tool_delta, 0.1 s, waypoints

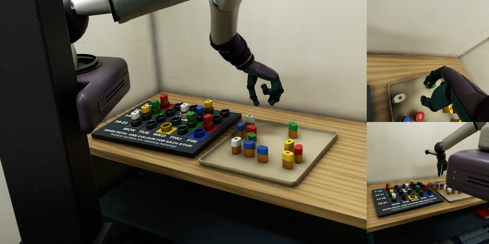R 191 520 1351, 0 100 0, 99 0 13, 28, tips 14 25 124, 24 68 125, 6 68 125, -10 40 66, -22 39 59. Camera 629, -3 39 92, 100 9 0

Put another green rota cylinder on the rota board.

R476530500500501485499t500499500i500500500m500500500r500500500l500500500
